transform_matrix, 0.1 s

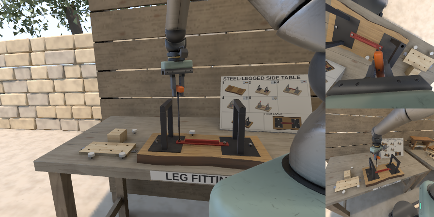R 574 -35 239, 0 -1 -100, 17 99 -1, 19. Camera -86 379 355, 86 -45 -22, -47 -88 -4
matrix: -0.985 0.170 -0.002 0.574 0.170 0.985 -0.012 -0.035 0.000 -0.012 -1.000 0.239; gripper: 0.019

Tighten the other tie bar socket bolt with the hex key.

matrix: -0.968 -0.251 0.002 0.574 -0.251 0.968 -0.010 -0.034 0.000 -0.010 -1.000 0.240; gripper: 0.011
